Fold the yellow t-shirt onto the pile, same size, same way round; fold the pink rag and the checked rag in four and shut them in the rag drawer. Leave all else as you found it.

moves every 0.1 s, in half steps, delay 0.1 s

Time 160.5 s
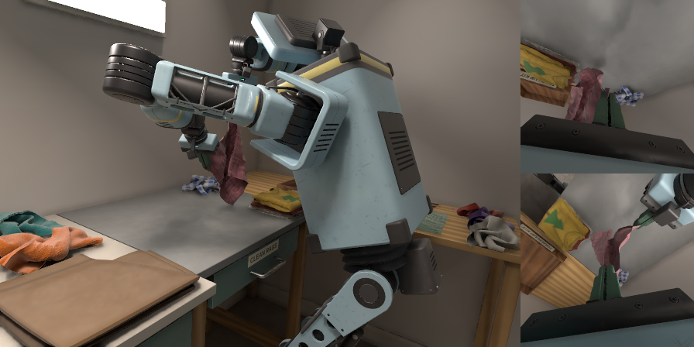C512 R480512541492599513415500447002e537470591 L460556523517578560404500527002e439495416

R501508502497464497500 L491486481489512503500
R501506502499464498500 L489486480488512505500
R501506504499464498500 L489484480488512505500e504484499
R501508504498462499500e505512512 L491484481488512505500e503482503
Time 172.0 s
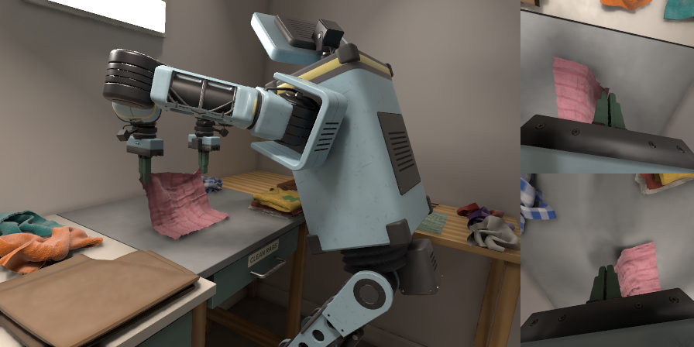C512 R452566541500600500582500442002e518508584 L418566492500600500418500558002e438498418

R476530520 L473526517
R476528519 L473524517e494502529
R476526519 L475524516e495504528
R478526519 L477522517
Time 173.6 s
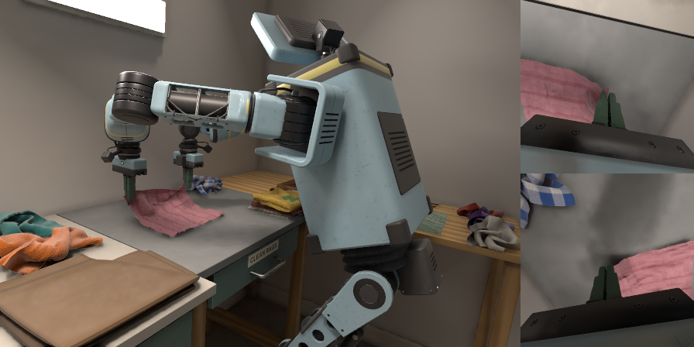C512 R437583552500600500582500442002e512519571 L403583502500600500418500558002e434506435

hold
R501500502
R504496499 L503492495
R509492496 L508486492499498502500
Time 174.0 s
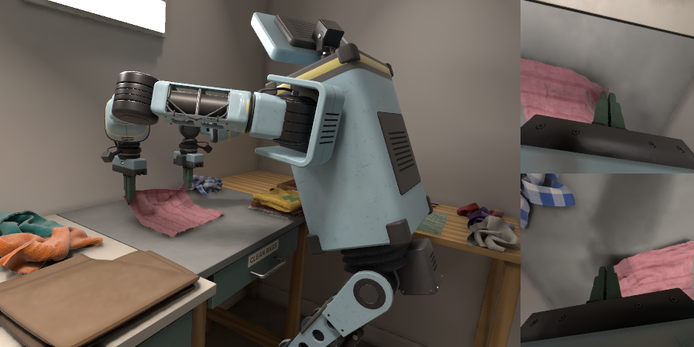C512 R437583552500600500582500442002e512519571 L404583502500600500418500558002e434506435

R514488493500498500500 L513480489
R517486492 L516480488
R517484490 L518480486e503480480
R520484489e507484519 L521480483500498500500
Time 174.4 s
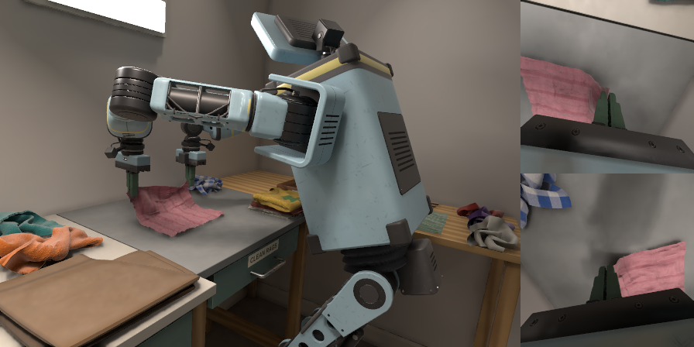C512 R440580550500600500582500443002e513518574 L407579500499600500418499557002e434504432

R522486487501498498500e509482519 L526480482
R525486484 L528480481
R527488483 L531482477499498498500
R530488481500498500500 L533482476
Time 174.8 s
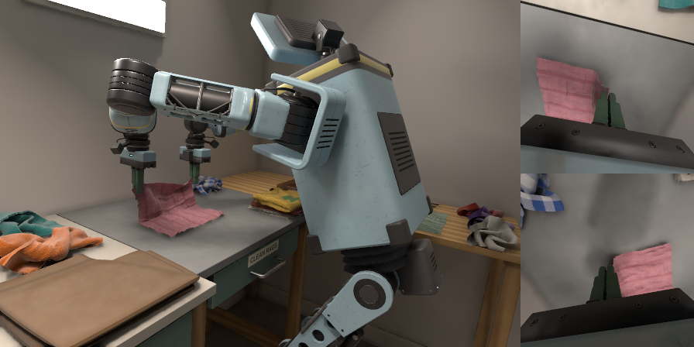C512 R445577546500600500583500444002e515515578 L412575496499600500417499556002e435501426

R532494482 L533488476502498501500
R532494480501498502500 L536490474503498503500
R533496478505498503500 L538494473503498505500
R533500478507498506500 L538498473504498507500
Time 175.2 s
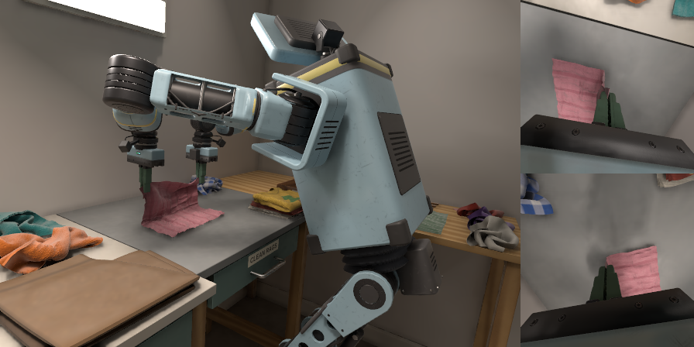C512 R451575542498600500583502445002e517514583 L420573491498600501416498555002e437500419

R533504478506498508500 L538502473506498510500
R532506480508498510500e508488515 L538504475508498510500e514500456
R533508478510498511500e508486510 L536508474508498510500e516502457
R533512478510498511500e506490508 L536512472510498511500e518508457
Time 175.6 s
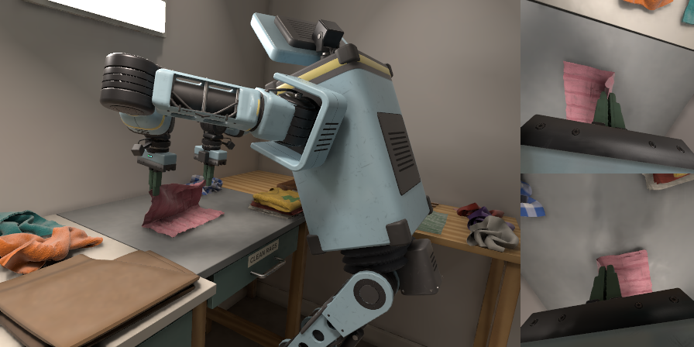C512 R458576537491599506584511446002e519512586 L428573486491599506416489553002e440500409

R531514477510498511500 L536518474509498513500
R532518480510498511500 L535522476509498513500
R530518479509498513500 L533522478509498513500
R528522481509498513500 L530524479510498511500
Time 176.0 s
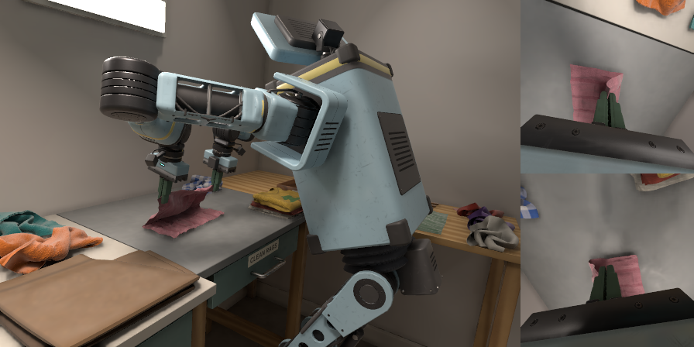C512 R465579533482598512583522449002e520511587 L436577481482598512417478551002e443503401

R526524482510498511500 L528528481510498511500
R523526483508498508500 L526530482508500510500
R521528485506498508500 L523530485506500508500
R520528487507500506500 L520530487507498506500
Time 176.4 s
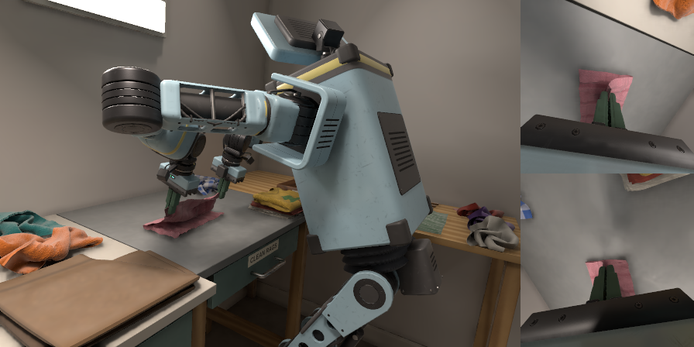C512 R471584529474595518582531452002e519512586 L442583477474595518419468549002e446508395

R518528488505500505500 L518530488505498505500e507526488
R515528490505498503500e493510488 L515530490503498505500
R510524492503498503500e494508490 L512528493503500503500
R508522494e496508493 L510524494503500503500
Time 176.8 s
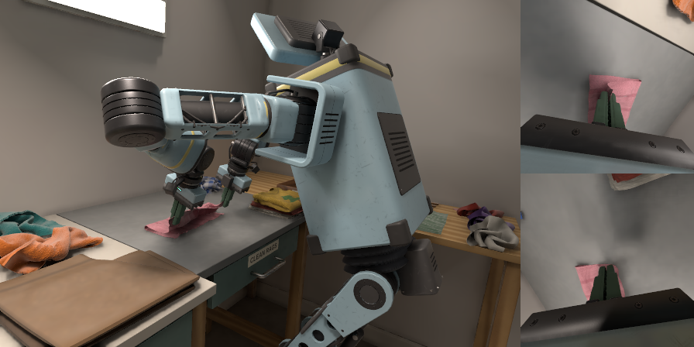C512 R474590526470593521581536454002e518515584 L446590475470593521419464546002e447512392

R510522494 L507524496
R505518495502500501500 L505518497
L503512497
hold
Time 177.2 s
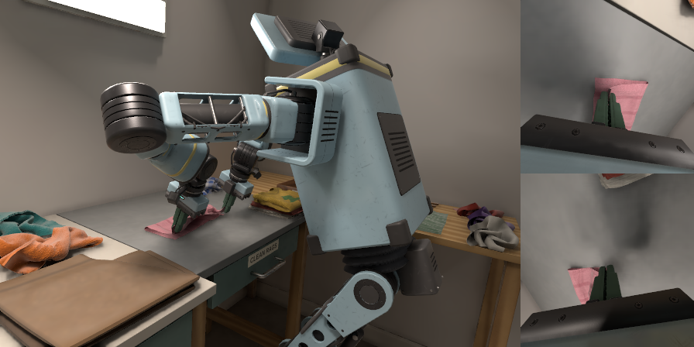C512 R476595525470593522581537454002e517517582 L447594474469593522419463546002e447515392

hold
R502500501
R502500501500500500520 L500500500500500500520
hold
hold
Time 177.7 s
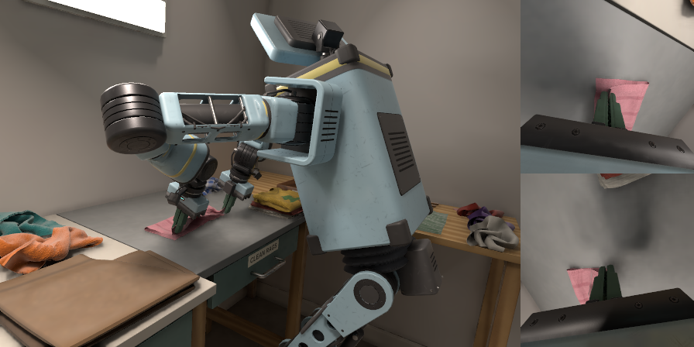C512 R476595525470593522581537454009e517518582 L447595474469593522419463546003e448515392

hold
hold
hold
R500500500498500499500
R505500495495498495500 L505500497495500495500
